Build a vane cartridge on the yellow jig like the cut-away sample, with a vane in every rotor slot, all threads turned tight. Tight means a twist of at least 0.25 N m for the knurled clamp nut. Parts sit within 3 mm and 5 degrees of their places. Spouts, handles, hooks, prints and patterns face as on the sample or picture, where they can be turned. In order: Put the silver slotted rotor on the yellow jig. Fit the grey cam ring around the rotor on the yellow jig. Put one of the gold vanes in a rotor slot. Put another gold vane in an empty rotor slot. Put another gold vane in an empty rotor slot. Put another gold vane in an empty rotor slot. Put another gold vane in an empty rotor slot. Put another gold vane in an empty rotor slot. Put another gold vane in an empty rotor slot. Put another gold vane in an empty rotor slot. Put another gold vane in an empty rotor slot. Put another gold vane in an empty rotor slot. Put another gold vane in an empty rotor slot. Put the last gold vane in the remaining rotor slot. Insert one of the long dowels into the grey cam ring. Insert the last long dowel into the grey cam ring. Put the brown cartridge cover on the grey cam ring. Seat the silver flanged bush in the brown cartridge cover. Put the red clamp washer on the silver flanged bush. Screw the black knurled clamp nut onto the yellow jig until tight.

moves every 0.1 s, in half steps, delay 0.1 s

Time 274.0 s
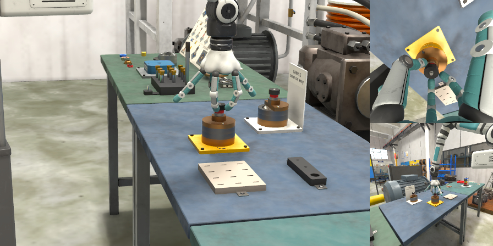C517 R526609649500600500540499408039t500472647i613464629m516522646r484522647l390464632e488453635

R498498499500396500500
R499498497500396500500
R499498497500394500500
R499498497500394500500
R501498498500394500500
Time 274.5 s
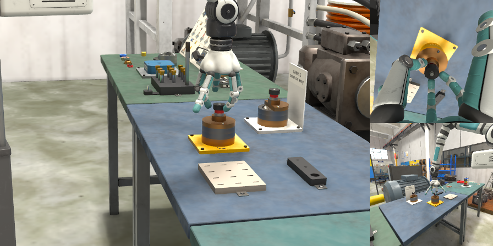C517 R526609649501600500599499484039t500472647i613464629m516522646r484522647l390464632e488453635

R501498498500394500500
R498498499500396500500
R498498499500396500500
R499498497500394500500
R499500497500402500500
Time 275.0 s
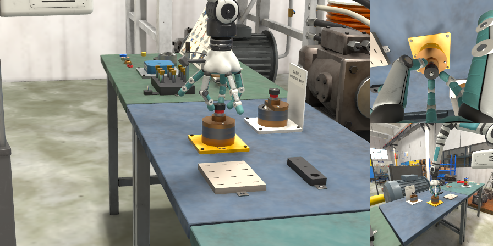C517 R526609649500600500567500574039t500472647i613464629m516522646r484522647l390464632e488453634

R499500497498424499500
R498498499498448499500
R498498499500476500500
hold
R499498497500500500500
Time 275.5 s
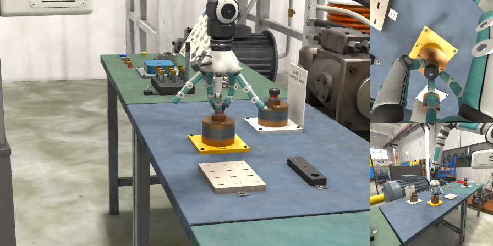C517 R526609649500600500512500599039t500472647i613464629m516522646r484522647l390464632e488453635

hold
hold
Rt500504499m499498500r502498500l497499497
Rt500506499m498497500r503496500
Rt500505500m498496500r503496500
Rt500504500m497496500r503496500
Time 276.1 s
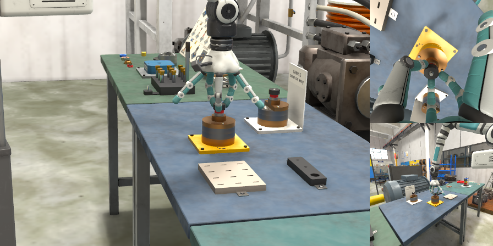C517 R526609649500600500512500599033t500476646i613464629m515520646r486520647l390464632e488453635

Rt500500501m497496500r503496500
Rt500503499m498498499r502497499
Rt500513493i497501503m494491494r507491494l500500499
Rt500522487i495502505m489485489r511484489l503501502
R499498497500508500500t500524484i494502505m487483487r513482486l505502504
R499498497500526500500t500523485i494502505m488483488r513482487l505501504
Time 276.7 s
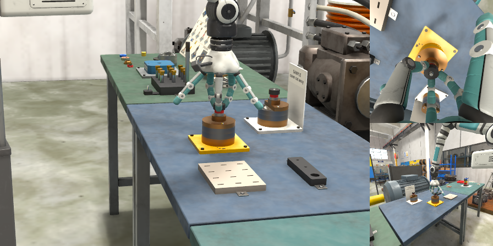C517 R526610649500600500513500599027t500479646i610465632m513517646r488518646l394466636e488453635

R499498497500548500500t500523486i494502505l503501502
R497496497500572500500i494502505r512482488l501500501
R497496497502588501500i494502504r511482488
R499498497502594501500t500522486i494502504l503501502
R499496497500596500500i494502504l502501501
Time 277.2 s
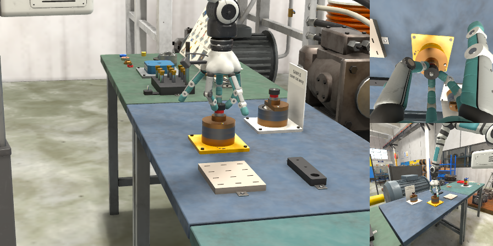C517 R526610649500600500567500574026t500479645i600468639m513517646r488518646l399467639e488453635

R499496497500596500500i493502504
R499498497500594500500i495501503m487484488l502501501
R498496499500594500500m484485488r508480488l504501502
R497496501501596498500i497501501m482486488r506479489l505501503
R499498502501598498500i498501501m479488488r502477489l505501502
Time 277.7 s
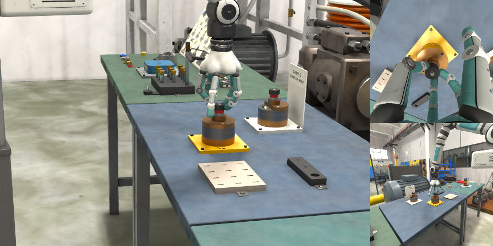C517 R526610649500600500600500494027t500479645i593470644m518513645r494521645l404469642e488453634

R499496497500590500500m479491489r501475488l504501502
R500496496500572500500t501521487i498501501m478494490r499472487l503501501
R498496490500548500500t501521487m479498491r498471486l503501501
R496496489502524501500t501520488m480501493r497470486l503501501
Rt502521487r496469486
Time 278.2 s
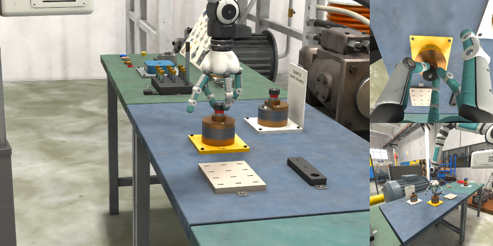C517 R527610651500600500577499437024t500481644i590471645m516506643r497523645l410470645e488454635

Rt502521487i499500500m480503494r495468486
Rt502522487m483501494r495469486
Rt501514493m494498497r498480493
Rt500502499i501500500m499499500r500497499
Rt500500499m501499500r500501500
Rt500500499m500500499
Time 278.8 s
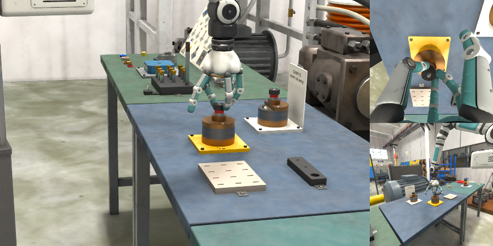C517 R527610651501600501576500435024t500479646i589471645m514509644r496522645l411471645e488453635

Rt500501499m499501499r498501500
Rt500501499
Rt500498499m497503499r496503500
Rm497503499
Rm496503499
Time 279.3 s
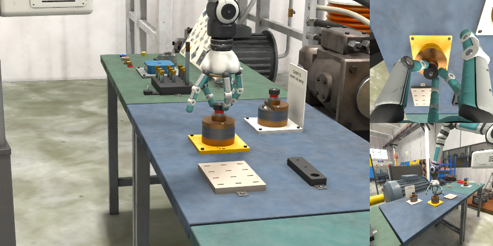C517 R526609650500600500576500435031t500476645i590471645m519511644r495524645l411471645e488453634

Rm495503499r500501500
Rt500501500
Rm495501499
R497498497500492500500
R497498497500472500500m495500499
R497498497500446500500m495499498
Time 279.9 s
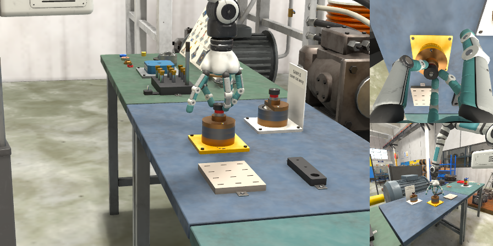C517 R526610649500600500577500437033t500476645i590471645m517515644r493526645l411471645e488453635

R497498497500420500500
R497498497500412500500m497497498
R499498497500426500500m497495498
R498498499500450500500
R496498498500476500500m498494498
